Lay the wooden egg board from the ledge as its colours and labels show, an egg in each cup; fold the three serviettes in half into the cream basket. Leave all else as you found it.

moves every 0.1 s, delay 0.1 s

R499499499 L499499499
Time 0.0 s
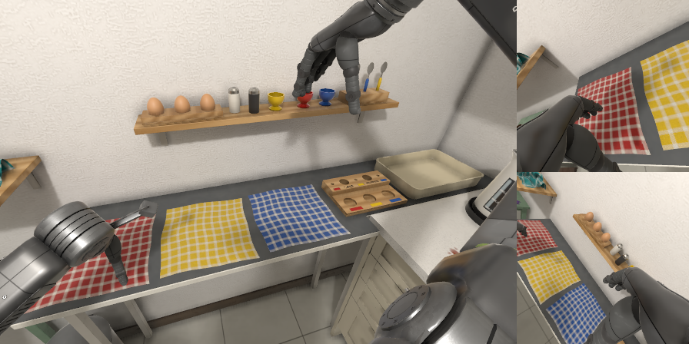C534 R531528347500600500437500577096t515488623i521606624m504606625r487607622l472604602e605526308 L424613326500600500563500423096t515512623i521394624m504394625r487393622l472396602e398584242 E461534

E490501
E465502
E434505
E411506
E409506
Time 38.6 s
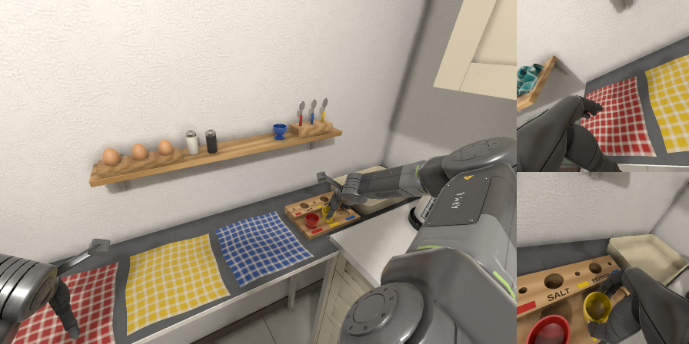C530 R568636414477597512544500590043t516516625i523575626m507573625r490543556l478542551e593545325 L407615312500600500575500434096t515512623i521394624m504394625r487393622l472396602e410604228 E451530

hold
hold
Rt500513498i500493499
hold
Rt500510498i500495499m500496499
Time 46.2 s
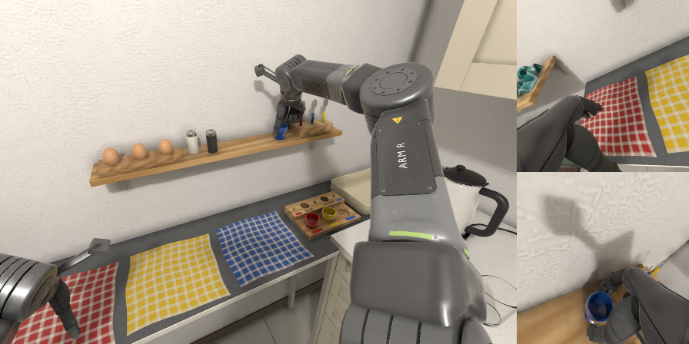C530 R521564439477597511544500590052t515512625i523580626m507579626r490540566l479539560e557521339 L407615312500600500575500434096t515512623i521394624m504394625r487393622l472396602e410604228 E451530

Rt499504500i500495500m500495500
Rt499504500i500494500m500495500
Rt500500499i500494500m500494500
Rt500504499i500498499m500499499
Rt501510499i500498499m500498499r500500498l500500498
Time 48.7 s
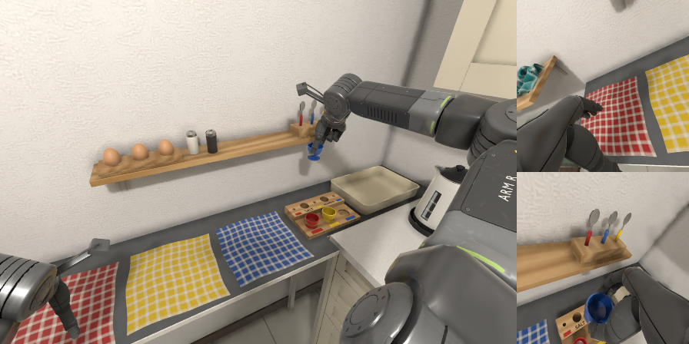C530 R551576416476596512544500590044t515516624i524575625m506574625r489542556l478542551e593529319 L407615313500600500575500434096t515512623i521394624m504394625r487393622l472396602e410604228 E451530

R538538505
R537538505
R537538505
R537538505
R536538505
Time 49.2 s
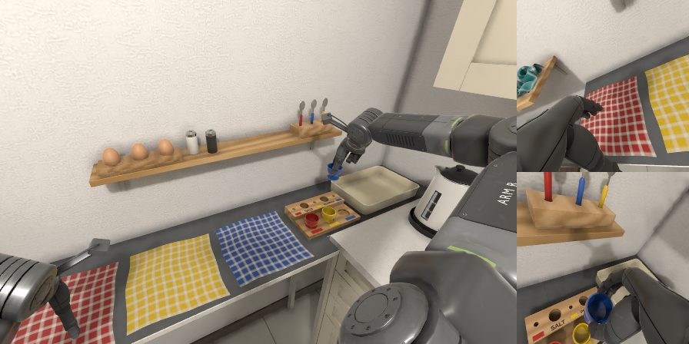C530 R571596419476597511544500590044t515516624i524575625m506574625r489542556l478542551e596533317 L407615312500600500575500434096t515512623i521394624m504394625r487393622l472396602e410604228 E451530

R534541504
R529543504
R521544504
R513541503
R508536501
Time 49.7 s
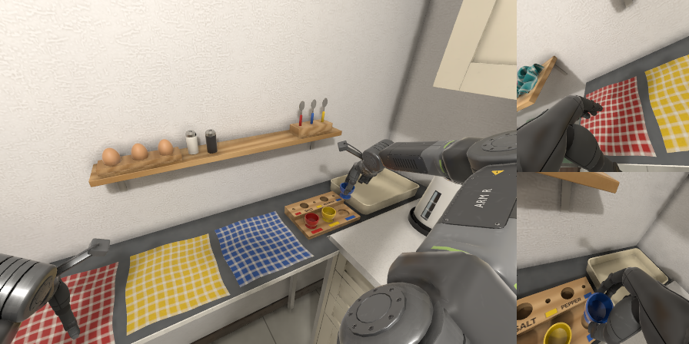C530 R584618421476596511544500590044t515516624i524575625m506574625r489542556l478542551e595541321 L406615312500600500575500434096t515512623i521394624m504394625r487393622l472396602e410604228 E451530

R505529500
R503523500
R501516500
R500510499
hold
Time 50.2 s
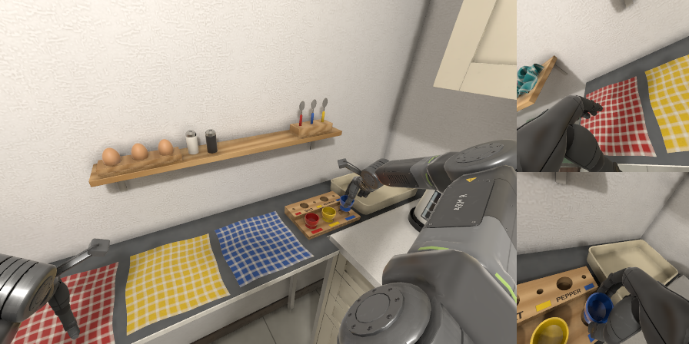C530 R586630422477597511544500590044t515516624i524575625m506574625r489542556l478542551e594546325 L406615312500600500575500434096t515512623i521394624m504394625r487393622l472396602e410604228 E451530

hold
R499498499
hold
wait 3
R498498499
R497498499
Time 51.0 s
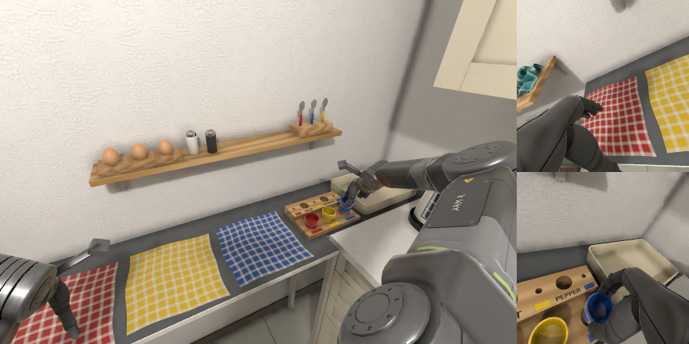C530 R586630422477597511544500590044t515516624i524575625m506574625r489542556l478542551e593546325 L406615312500600500575500434096t515512623i521394624m504394625r487393622l472396602e410604228 E451530

hold
hold
hold
R499500498
R499502498
R499503499
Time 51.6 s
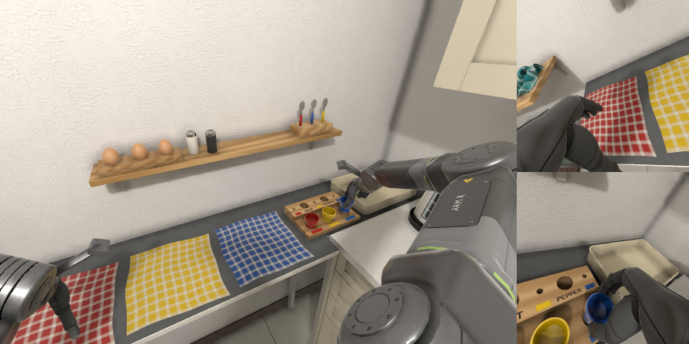C530 R585631422477597511544500590044t515516624i524575625m506574625r489542556l478542551e593546325 L406615312500600500575500434096t515512623i521394624m504394625r487393622l472396602e410604228 E451530

R500503499
R500503499
R500503498
R499503498
R499503498
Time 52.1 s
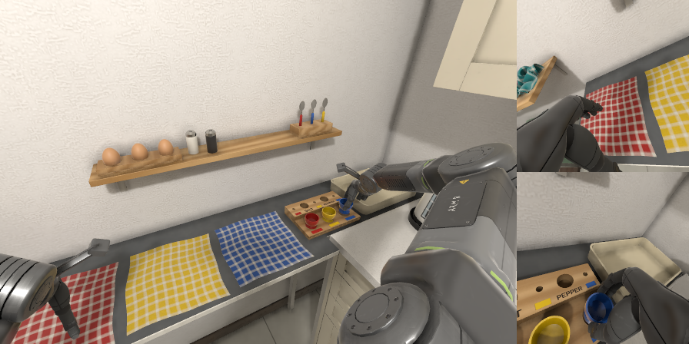C530 R585633422477597511544500590044t515516624i524575625m506574625r489542556l478542551e593548326 L406615312500600500575500434096t515512623i521394624m504394625r487393622l472396602e410604228 E451530

R499503498
R499503499
R499503499
R499503499
R499503498
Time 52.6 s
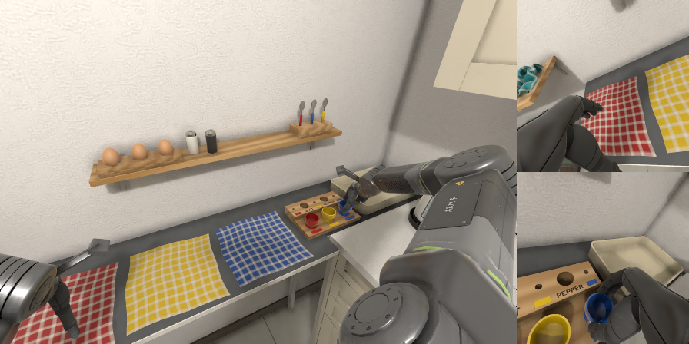C530 R585636422477597511544500590044t515516624i524575625m506574625r489542556l478542551e592549327 L406615312500600500575500434096t515512623i521394624m504394625r487393622l472396602e410604228 E451530

R499503498
R499502498
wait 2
Rt500506499i499497499m500497499
Rt500499500i500499500m500499500
Ri500501500m500501500
Rt500499500i500502500m500502500
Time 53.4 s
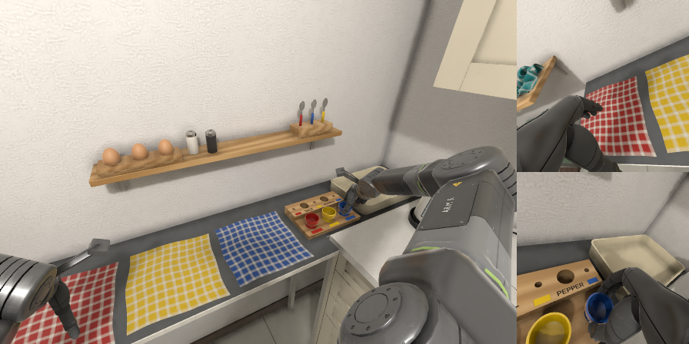C530 R585637422477597511544500590048t515514624i523577625m506576625r489542556l478542551e592549327 L406615312500600500575500434096t515512623i521394624m504394625r487393622l472396602e410604228 E451530

Rt500498500i500502500m500502500
Rt500497500i500503500m500503500
Rt500495500i500506500m500507500r500500503l500499502
Rt500497500r500499504l501497503
Rt500499500r501497504l501498505
Rr500499505l501499503
Rr500500504
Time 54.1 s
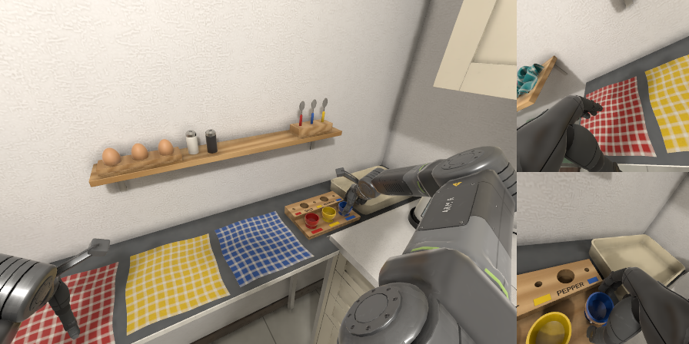C530 R585637422477597511544500590058t515510624i523583625m506583625r490540561l479539556e592549327 L407615312500600500575500434096t515512623i521394624m504394625r487393622l472396602e410604228 E451530

Rr500501503l500500502
Rr500500502
Rr500500502
Rl501500502
R499497499
R499491499
R499483498
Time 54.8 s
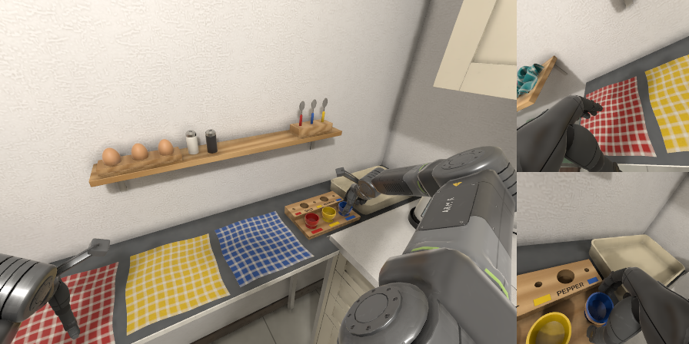C530 R585636422477597511544500590058t515510624i523583625m506583625r490541566l479539559e592549327 L407615312500600500575500434096t515512623i521394624m504394625r487393622l472396602e410604228 E451530

R498473497
R496466496
R489458494
R479454491
R470455488500499501500
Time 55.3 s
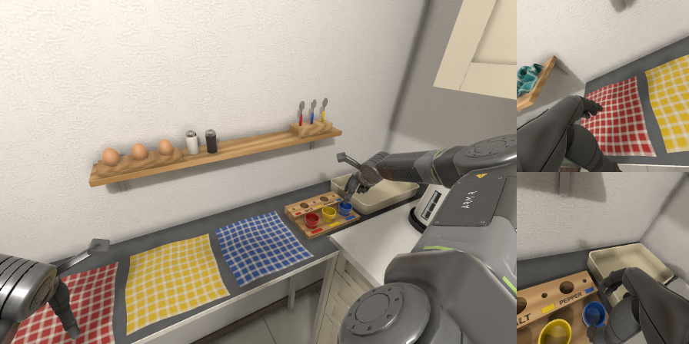C530 R581619420477597512544500590058t515510624i523583625m506583625r490541566l479539559e595540321 L406615312500600500575500434096t515512623i521394624m504394625r487393622l472396602e410604228 E451530

R464459486
R462461485500499501500
R461461484
R462461484500499501500
R462461485
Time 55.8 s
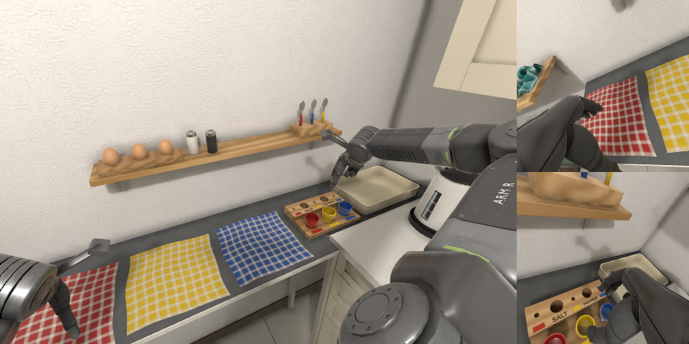C530 R563599413476596512543500590058t515510624i523583625m506583625r490541566l479539559e597531316 L407615312500600500575500434096t515512623i521394624m504394625r487393622l472396602e410604228 E451530

R462461485
R461461485500499501500
R462461485
R461460485
R462462485500500501500
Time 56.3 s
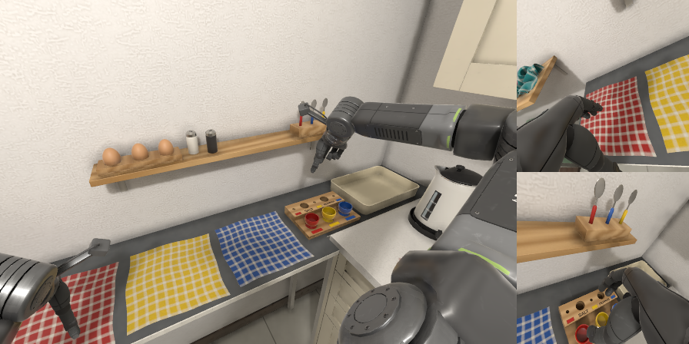C530 R544579406475596512542500591058t515510624i523583625m506583625r490541566l479539559e595528316 L407615313500600500575500434096t515512623i521394624m504394625r487393622l472396602e410604228 E451530

R462462485500499502500e491496509
R462462485e488494510
R461461485e485490511
R460461486501499501500e481485511
R459461488e477476508
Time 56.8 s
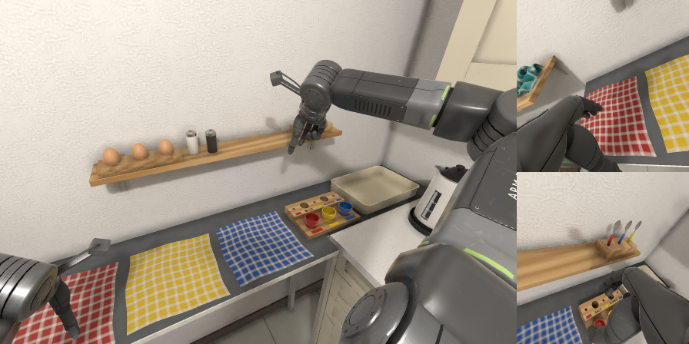C530 R527562400473596512541500591058t515510624i523583625m506583625r490541566l479539559e591525320 L407615313500600500575500434096t515512623i521394624m504394625r487393622l472396602e410604228 E451530

R456465491500498500500e469469507
R453469496499498499500e460464507
R449475502499497497500
R447481506499497496500
R446488511498497496500
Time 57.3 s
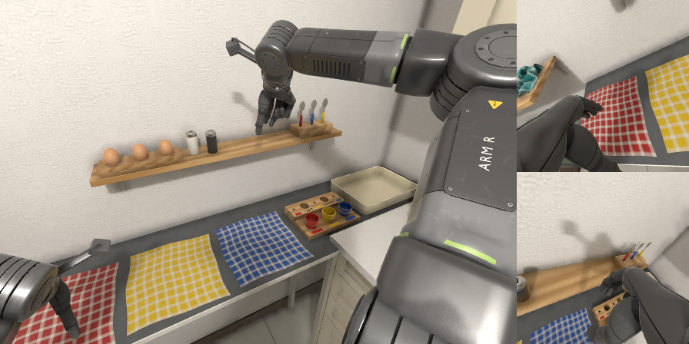C530 R501547399477597510538500592058t515510624i523583625m506583625r490541566l479539559e567506325 L407615313500600500575500434096t515512623i521394624m504394625r487393622l472396602e410604228 E451530

R446492515499498496500e442491516
R448496518499497496500e443504521
R449498519499497496500e443514523
R454499517498497495500e445518521
R462501514498498495500e451518515
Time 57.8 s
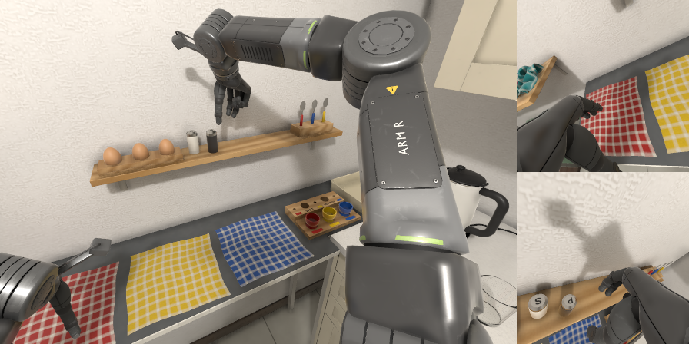C530 R475545408485599505534500594058t515510624i523583625m506583625r490541566l479539559e538508334 L407615313500600500575500434096t515512623i521394624m504394625r487393622l472396602e411604228 E451530

R474509509e468515510
R485516504
R495517500
R500513499
R501507498
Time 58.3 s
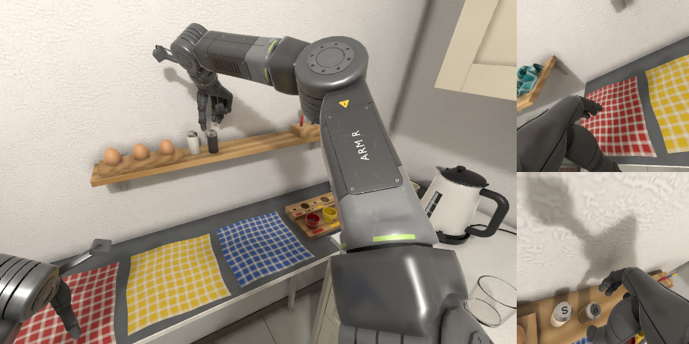C530 R468552411487599504533501595058t515510624i523583625m506583625r490541566l479539559e529513337 L407616312500600500575500434096t515512623i521394624m504394625r487393622l472396602e411605228 E451530

hold
R499499498
hold
hold
hold
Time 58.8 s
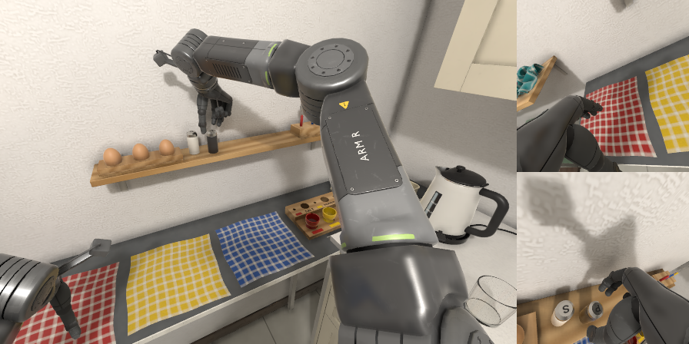C530 R467553411487599504533500594058t515510624i523583625m506583625r490541566l479539559e530513337 L407616312500600500575500434096t515512623i521394624m504394625r487393622l472396602e411605228 E451530

hold
R503498498
hold
hold
hold
R500501498
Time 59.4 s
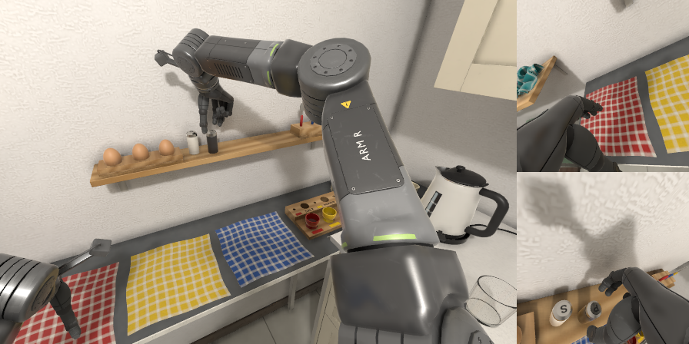C530 R468553411487599504533501594058t515510624i523583625m506583625r490541566l479539559e530513337 L407616312500600500575500434096t515512623i521394624m504394625r487393622l472396602e411605228 E451530

R500504498
R500508498501499500500
R499510498
R499511498
R500511498
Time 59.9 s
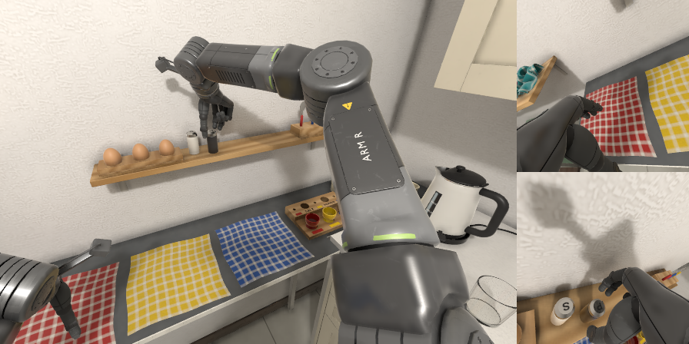C530 R468558411487599505532500595058t515510624i523583625m506583625r490541566l479539559e531514338 L407616312500600500575500434096t515512623i521394624m504394625r487393622l472396602e411605228 E451530

R500509498
R500506498
hold
R501500498
hold
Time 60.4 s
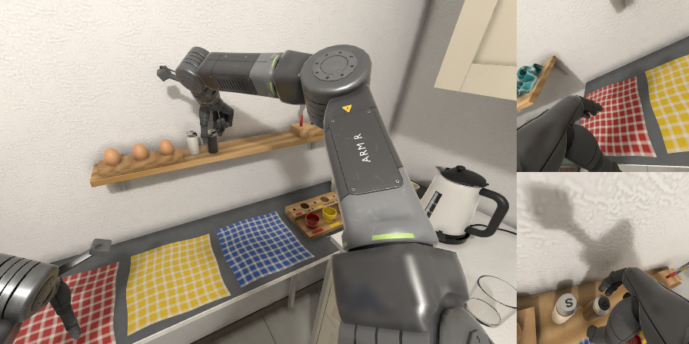C530 R468561411487599505532500595058t515510624i523583625m506583625r490541566l479539559e532515339 L407616312500600500575500434096t515512623i521394624m504394625r487393622l472396602e411605228 E451530

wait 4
R499498498
hold
hold
hold
Rt500503500i500497500m500497500
Rt500506500i500495500m500495500
Ri500495500m500495500
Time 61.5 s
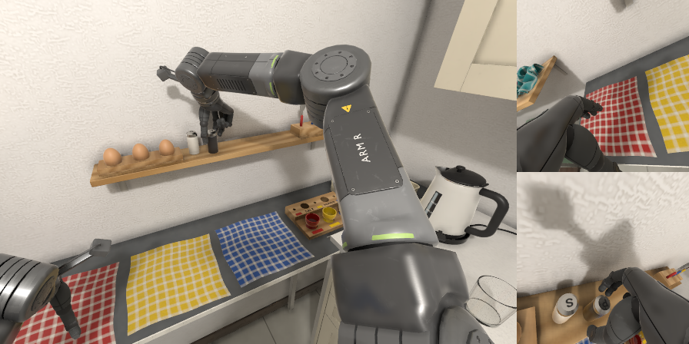C530 R468561411487599505532500595053t515513624i523580625m506581625r490541566l479539559e532515339 L407616312500600500575500434096t515512623i521394624m504394625r487393622l472396602e411605228 E451530

Rt500505500i500495500m500495500
Rt500504500i500495500m500495500
Rt500504500i500495500m500495500
Rt500504500i500495500m500495500
Rt500504500i500495500m500495500
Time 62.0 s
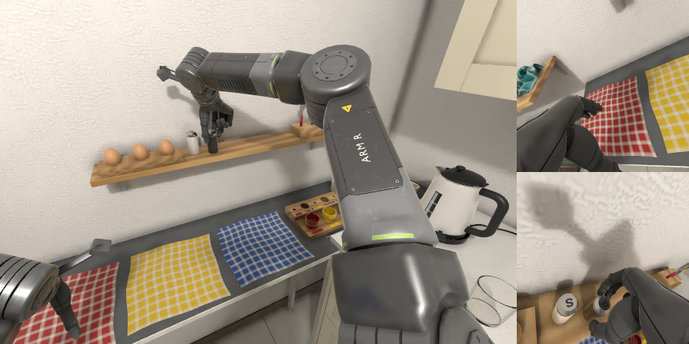C530 R468561411487599505532500595038t515520624i523572625m506573625r490541566l479539559e532515339 L407616312500600500575500434096t515512623i521394624m504394625r487393622l472396602e411605228 E451530

Rt500504500i500495500m500495500
Rt500504500i500495500m500495500
Rt500504500i500495500m500495500
Rt500504500i500495500m500495500
Rt500501500i500499500m500499500
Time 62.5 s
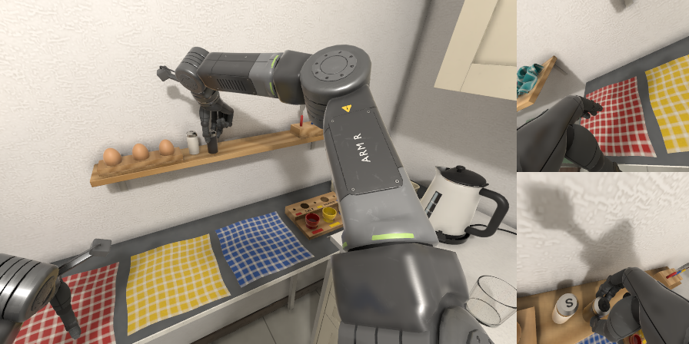C530 R468561411487599505532500595027t515524625i524566626m506566626r490541566l479539559e532515339 L407616312500600500575500434096t515512623i521394624m504394625r487393622l472396602e411605228 E451530

Rt500505499i500498499m500498499
Rt501510498i499497499m500497498r500500497l500500498
Rt501512497i499495498m500495497l501500497
Rm500495498r500500497
Rt501511497i499493498m500494498r500500497l501501497
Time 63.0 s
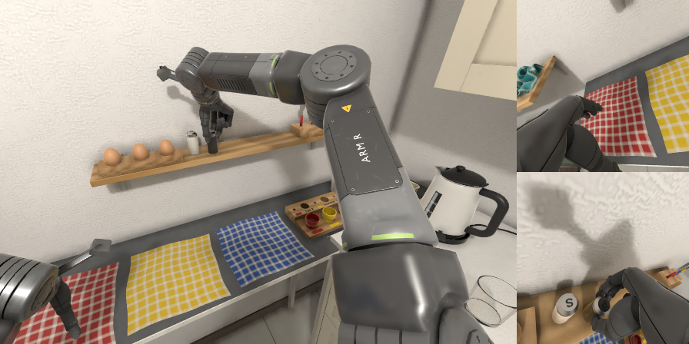C530 R468561411487599505532500595026t515525624i523566625m506566625r490541563l479539557e532515339 L407616312500600500575500434096t515512623i521394624m504394625r487393622l472396602e411604228 E451530

hold
Rr500500497l500500498
Ri500494499r500500497l500500498
hold
R501494498r500501497l500501498
R501488497
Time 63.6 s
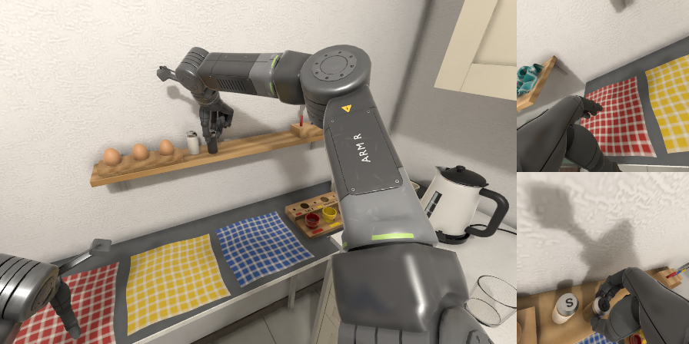C530 R468561411487599505532500595025t515525624i524565625m506565625r490541558l479540553e532515339 L407616312500600500575500434096t515512623i521394624m504394625r487393622l472396602e411604228 E451530

R507483494500501500500
R517483491r499501499l500501499
R531488489
R543494487
R551500485
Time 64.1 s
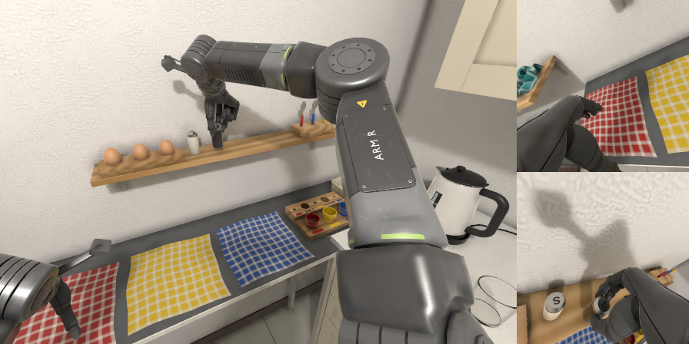C530 R476555408487599505533500594025t515525624i524565625m506565625r490542556l478541551e544513337 L407616312500600500575500434096t515512623i521394624m504394625r487393622l472396602e411605228 E451530

R553501484
R552503486
R551506490
R550512496
R549517501
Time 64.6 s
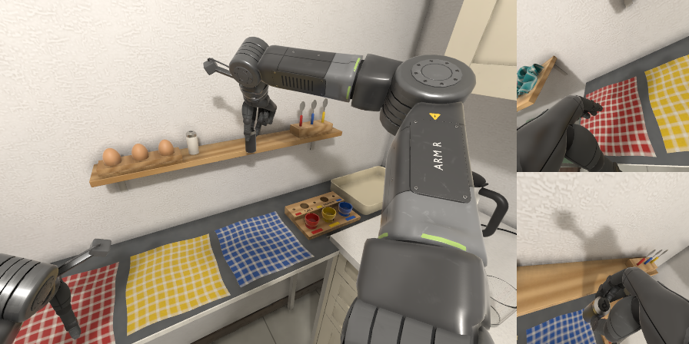C530 R502557402486599505533500594025t515525624i524565625m506565625r490542556l478541551e570522334 L407616313500600500575500434096t515512623i521394624m504394625r487393622l472396602e410605228 E451530

R546522507
R543526513
R540528517
R539529518
R538528518
